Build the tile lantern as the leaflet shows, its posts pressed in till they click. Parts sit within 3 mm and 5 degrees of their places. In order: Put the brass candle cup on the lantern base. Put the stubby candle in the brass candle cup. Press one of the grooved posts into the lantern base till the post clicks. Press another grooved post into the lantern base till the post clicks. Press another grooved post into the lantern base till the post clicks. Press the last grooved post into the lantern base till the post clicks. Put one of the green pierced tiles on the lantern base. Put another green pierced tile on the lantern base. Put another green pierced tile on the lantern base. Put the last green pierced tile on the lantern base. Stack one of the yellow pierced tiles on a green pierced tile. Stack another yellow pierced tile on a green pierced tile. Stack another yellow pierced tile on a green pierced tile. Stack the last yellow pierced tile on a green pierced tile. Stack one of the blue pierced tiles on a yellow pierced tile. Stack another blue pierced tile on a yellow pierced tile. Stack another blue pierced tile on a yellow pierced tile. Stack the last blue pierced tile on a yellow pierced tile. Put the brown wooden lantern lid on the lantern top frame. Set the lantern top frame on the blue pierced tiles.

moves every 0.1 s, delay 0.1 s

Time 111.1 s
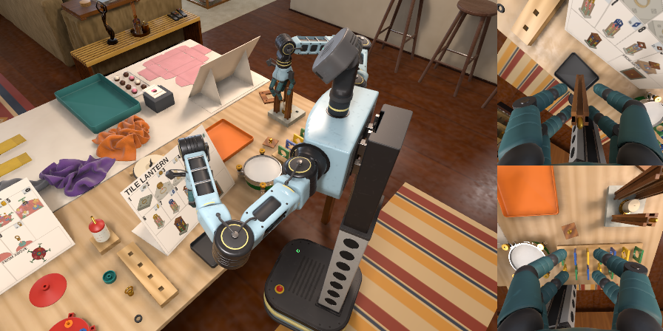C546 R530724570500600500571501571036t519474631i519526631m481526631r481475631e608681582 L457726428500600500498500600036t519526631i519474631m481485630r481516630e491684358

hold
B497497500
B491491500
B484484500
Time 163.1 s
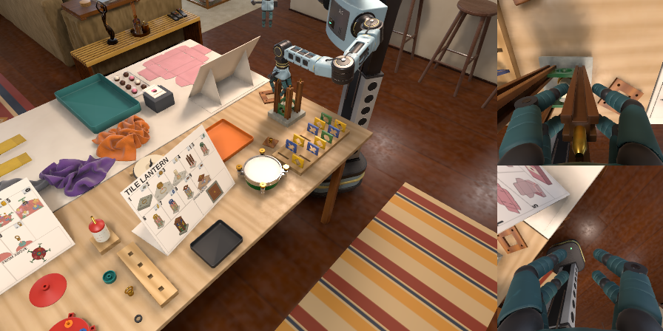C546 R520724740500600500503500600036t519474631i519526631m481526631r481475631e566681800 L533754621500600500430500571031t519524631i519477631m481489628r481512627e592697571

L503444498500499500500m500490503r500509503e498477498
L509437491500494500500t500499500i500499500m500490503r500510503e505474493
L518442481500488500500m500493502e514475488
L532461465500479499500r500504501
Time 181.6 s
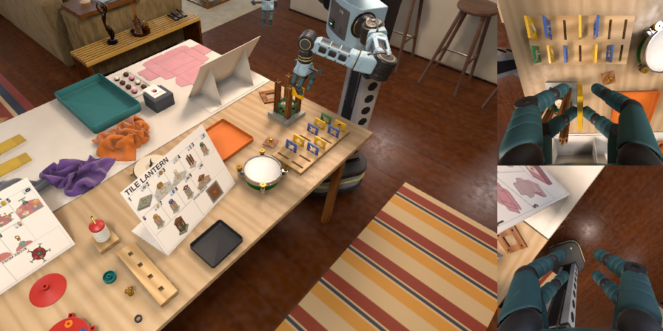C546 R520724740500600500503500600036t519474631i519526631m481526631r481475631e565681800 L552723582499600499430499429030t519523631i519477631m481491628r481509628e623685558

L503491575e458498510
Re501499500 L503495570e458497513
L503498560502501500500
L503499548
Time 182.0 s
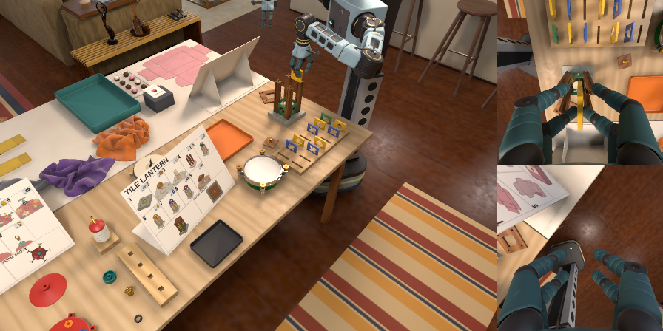C546 R520724740500600500503500600036t519474631i519526631m481526631r481475631e566681800 L552718607500600498429499429030t519523631i519477631m481491628r481509628e610684561

L502502532
L502506518
L502509507
L502508502
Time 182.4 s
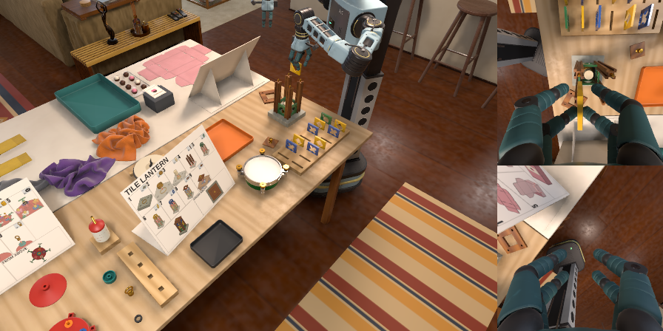C546 R520724740500600500503500600036t519474631i519526631m481526631r481475631e566681800 L553719620500600499429499430030t519523631i519477631m481491628r481509628e601683564

L501506500
L501504500
hold
L501501500
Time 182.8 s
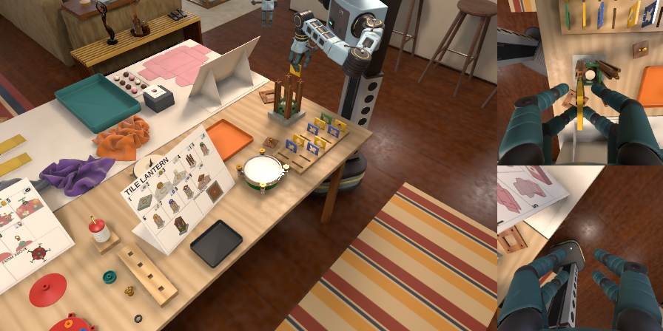C546 R520724740500600500503500600036t519474631i519526631m481526631r481475631e566681800 L553722621500600500429500430030t519523631i519477631m481491628r481509628e601685564

hold
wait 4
L502500499
hold
hold
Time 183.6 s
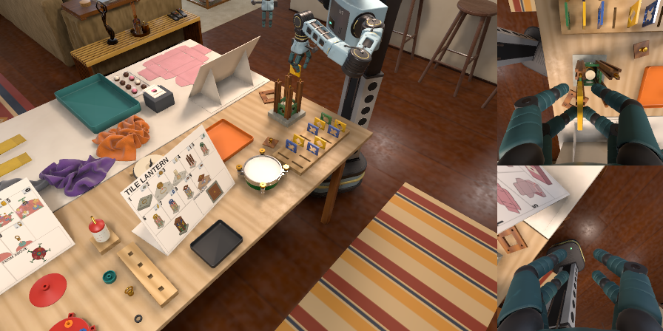C546 R520724740500600500503500600036t519474631i519526631m481526631r481475631e566681800 L553722621500600500429500430030t519523631i519477631m481491628r481509628e601685564

hold
L501504499500499500500
L501509499
L501513499
L501513499
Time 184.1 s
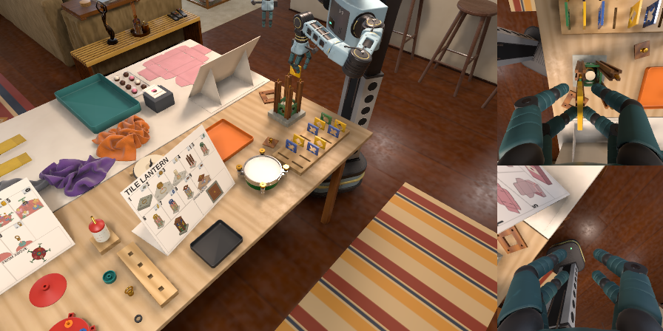C546 R520724740500600500503500600036t519474631i519526631m481526631r481475631e566681800 L553723621500600500429500429030t519523631i519477631m481491628r481509628e602685564

L501512500
L501509500
L501505500
L501502500
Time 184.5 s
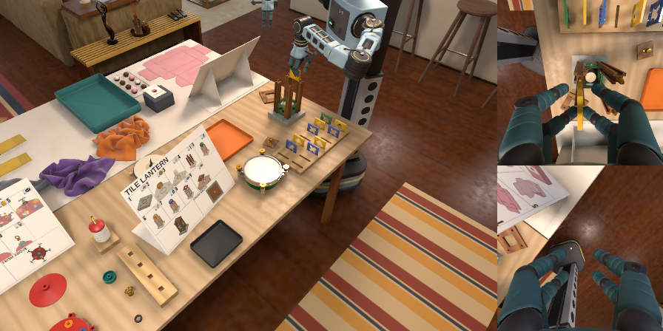C546 R520724740500600500503500600036t519474631i519526631m481526631r481475631e566681800 L553728620500600500429500429030t519523631i519477631m481491628r481509628e602687564

hold
hold
hold
L501507500
L501515500
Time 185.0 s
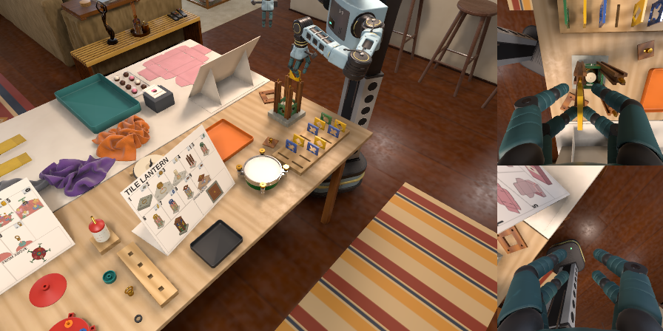C546 R520724740500600500503500600036t519474631i519526631m481526631r481475631e566681800 L553729620500600500429500429030t519523631i519477631m481491628r481509628e602687564

L502525500
L502532500
L502537500
L502540500
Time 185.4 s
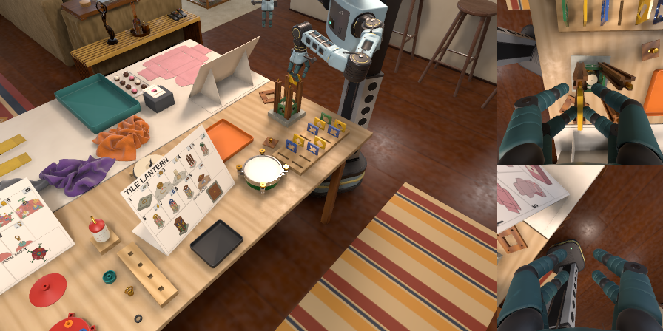C546 R520724740500600500503500600036t519474631i519526631m481526631r481475631e566681800 L553736621500600500429500429030t519523631i519477631m481491628r481509628e603690564

L502541500
L502540500
L501532500
L501522500
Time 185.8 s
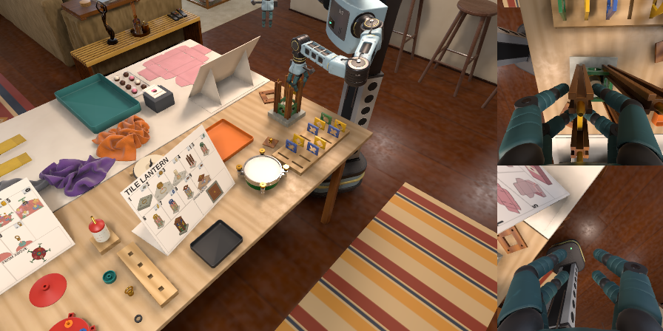C546 R520724740500600500503500600036t519474631i519526631m481526631r481475631e566681800 L553750621500600500429500429030t519523631i519477631m481491628r481509628e604695564

L501511499
L502505500
hold
hold
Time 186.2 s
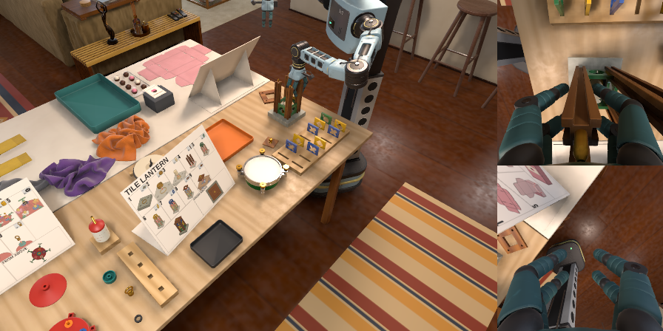C546 R520724740500600500503500600036t519474631i519526631m481526631r481475631e566681800 L553756621500600500429500429030t519523631i519477631m481491628r481509628e605697564

hold
Lm500512494r500488494
Lm500504498r500496498
Lt500501500i500499500m500499500r500501500
L501497499t500502500i500498500m500498500r500502500
L501489499t500501500i500501500m500498500
L501476500i500501500r500501500e497490500
L501457500e496481499
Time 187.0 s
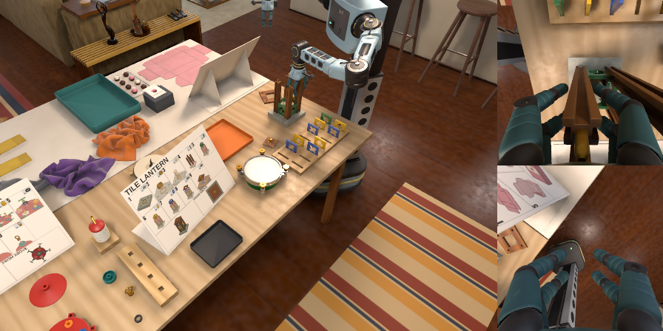C546 R520724740500600500503500600036t519474631i519526631m481526631r481475631e566681800 L553755621500600500429500429033t519525631i519476631m481488628r481512628e605697564

L501442498m500493501r500507501
L501438487t500499500m500491502r500509502
L502444472m500491503r500509502
L503463450500499499500m500494502r500507502
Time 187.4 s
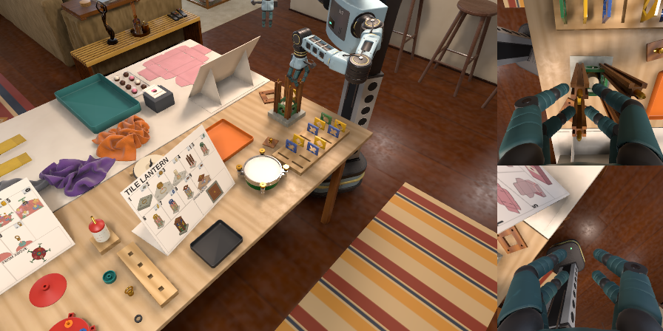C546 R520724740500600500503500600036t519474631i519526631m481526631r481475631e566681800 L553738620499600500429500429031t519524631i519477631m481484629r481516629e605690563

L504481432m500496501
L505495420i500499500
L505503417499499500500
L504515421499499500500
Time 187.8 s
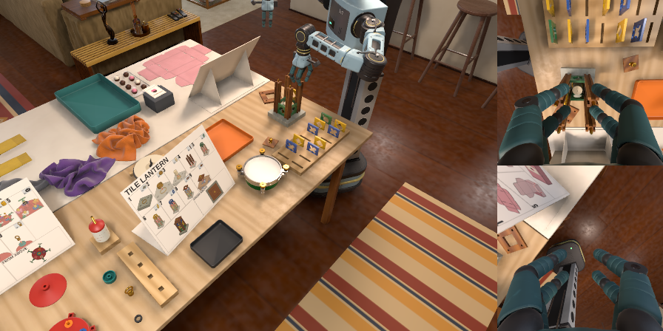C546 R520724740500600499503501600036t519474631i519526631m481526631r481475631e566681800 L554729599500600501430500429030t519524631i519477631m481478630r481523631e618686559

L504529428
L503546437
L503558446
L503564453498499500500
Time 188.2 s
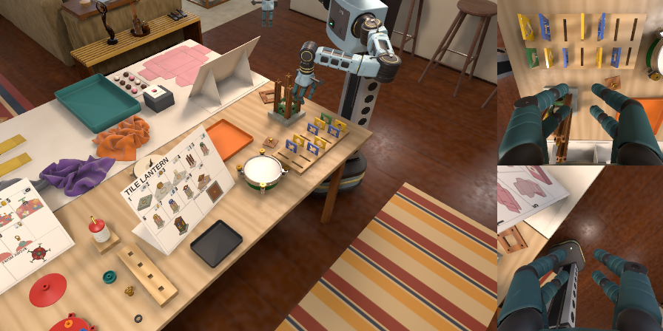C546 R520724740500600499503501600036t519474631i519526631m481526631r481475631e566681800 L555737574500600501430501428031t519524631i519476631m481477631r481523631e630687558

L504562459
L504553466
L503543474
L502531484
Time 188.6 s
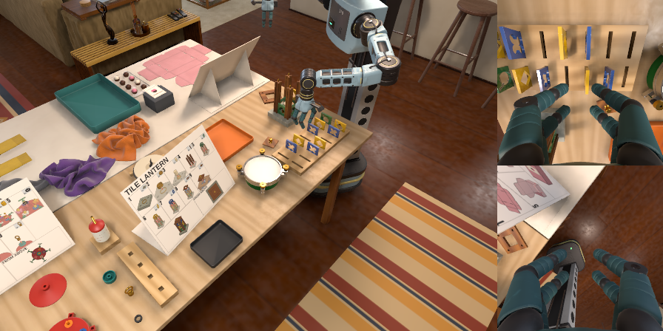C546 R520724740500600500503500600036t519474631i519526631m481526631r481475631e566681800 L556758559501600501431501428031t519524631i519476631m481477631r481523631e631690558

L502522492
L501514497
L501510499
L501507500
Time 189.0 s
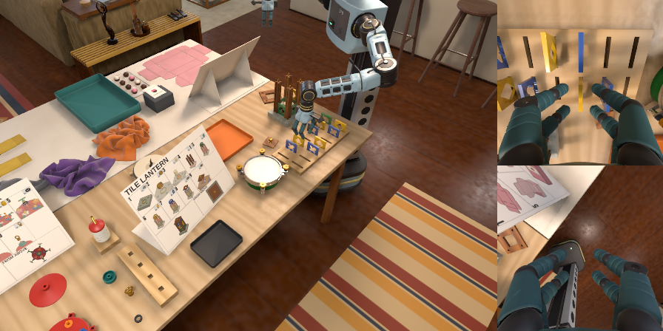C546 R520724740500600500503500600036t519474631i519526631m481526631r481475631e566681800 L556767555501600500431500428031t519524631i519476631m481477631r481523631e630692558

hold
L501502501
hold
hold
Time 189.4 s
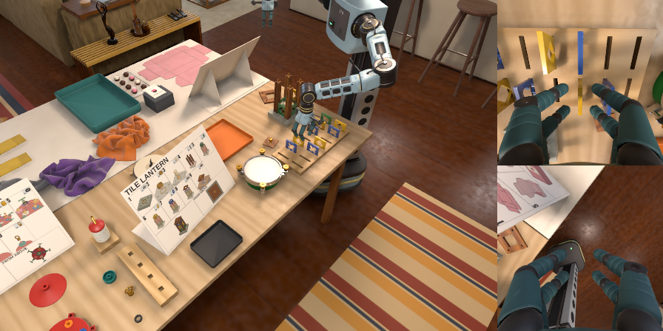C546 R520724740500600500503500600036t519474631i519526631m481526631r481475631e566681800 L556769555500600499431500428031t519524631i519476631m481477631r481523631e630693558

hold
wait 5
L500508501
L500517501
L500522501501500500500e492503501
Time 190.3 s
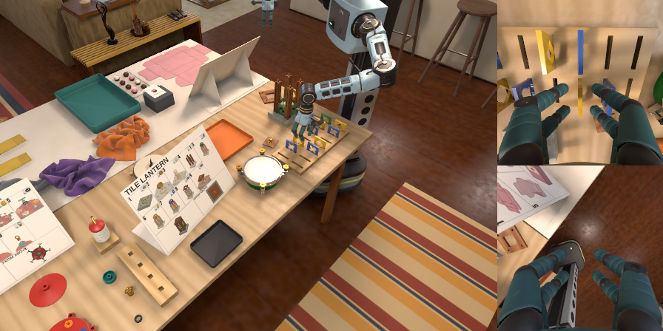C546 R520724740500600500503500600036t519474631i519526631m481526631r481475631e566681800 L556771555500600499431500428031t519524631i519476631m481477631r481523631e629693558

L501520501
L501512500
hold
L501501501
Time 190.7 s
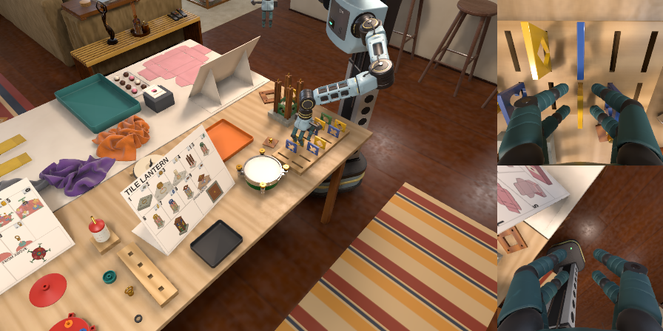C546 R520724740500600500503500600036t519474631i519526631m481526631r481475631e566680800 L556777555500600500431501428031t519524631i519476631m481477631r481523631e627694558

hold
hold
Lm500508500r500492500
Lm500516496r500483495
Lm500518494r500482494
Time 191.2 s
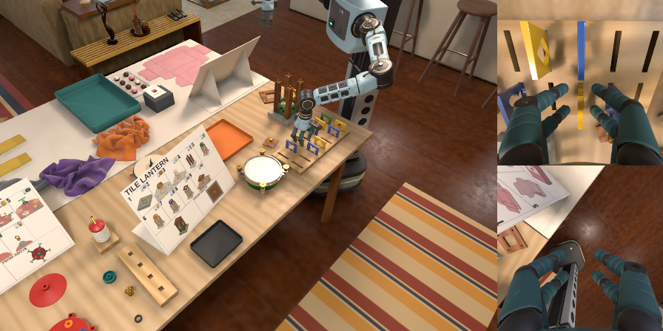C546 R520724740500600500503500600036t519474631i519526631m481526631r481475631e566681800 L556777555500600500431500428031t519524631i519476631m481478631r481522631e627694558

Lm500517493r500483493
Lm500517491r500484491
Lr500484491
hold
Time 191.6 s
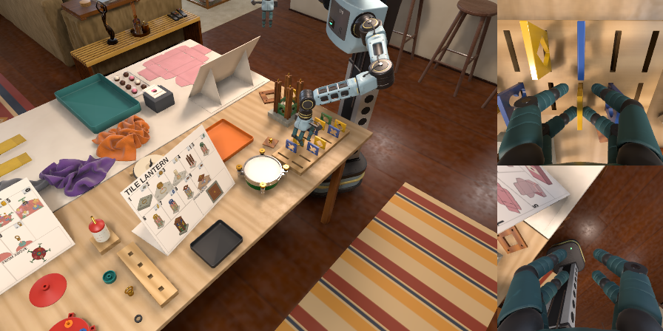C546 R520724740500600500503500600036t519474631i519526631m481526631r481475631e566681800 L556777555500600500431500428031t519524631i519476631m481490627r481510628e627694558

hold
hold
L501494500
L501490500m500516491
L501485500
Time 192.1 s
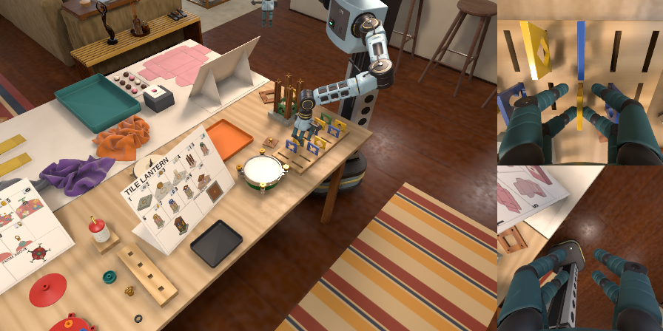C546 R520724740500600500503500600036t519474631i519526631m481526631r481475631e566681800 L556777555500600500431500428031t519524631i519476631m481490627r481509627e627694558

L501482501
L501472501
L500461503500502501500
L497446511500510501500
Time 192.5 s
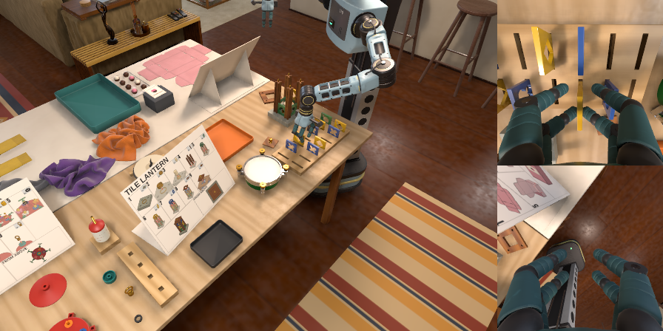C546 R520724740500600500503500600036t519474631i519526631m481526631r481475631e566681800 L556771555500600500431500428031t519524631i519476631m481491627r481509627e629692558

L493436521500520500500
L488431533500531499500
L485431542500538499500
L483433547500542499500
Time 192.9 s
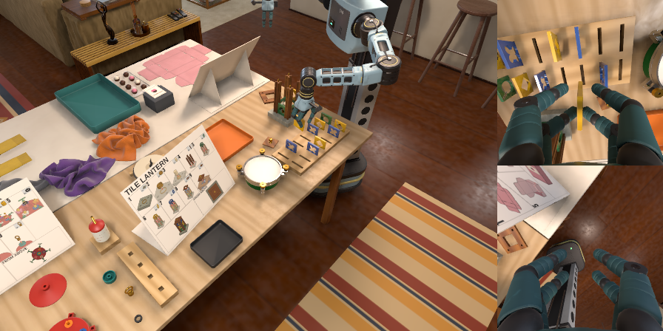C546 R520724740500600500503500600036t519474631i519526631m481526631r481475631e566680800 L554751561499600500418499442031t519524631i519476631m481491627r481509627e630688558

L483435549500544500500
L482440553500546500500e461490505
L481448559500546500500e455490508
L480464568500546499500e447492513
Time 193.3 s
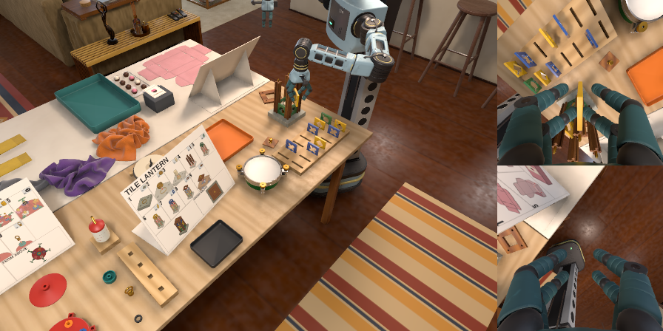C546 R520724740500600500503500600036t519474631i519526631m481526631r481475631e566680800 L547728577499600500401499490031t519524631i519476631m481491627r481509627e621686558

L478479574500544499500e444495518
Re498502499 L479490575500541499500e445496522
L480495571501537500500
L484498561501531500500
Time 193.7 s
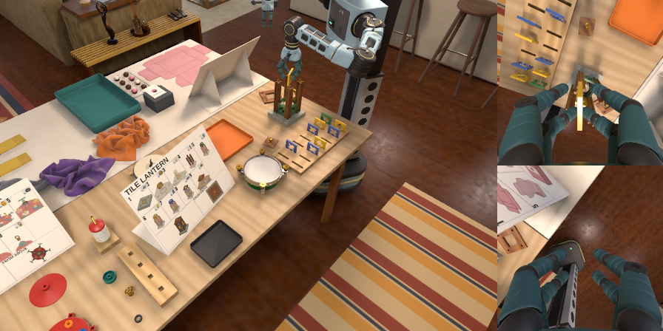C546 R520724740500600500503500600036t519474631i519526631m481526631r481475631e566680800 L539718601500600499409500542031t519524631i519476631m481491627r481509627e603684564

L487499549501525501500e469490521
L493503532501517501500e482491513
L496506517501509501500
L499508506501504500500
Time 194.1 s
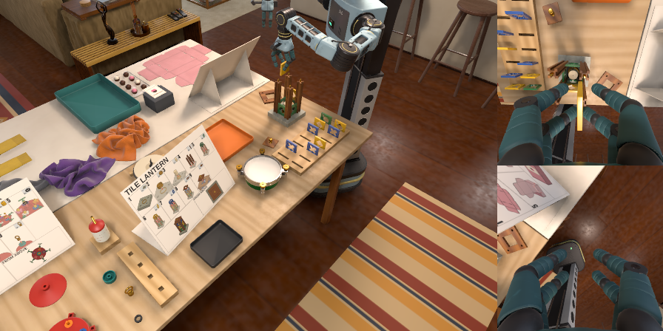C546 R520724740500600500503500600036t519474631i519526631m481526631r481475631e566682800 L534718619500600499428501569031t519524631i519476631m481491627r481509627e590681571

L500509501
L501506499
L501504499
L502502500
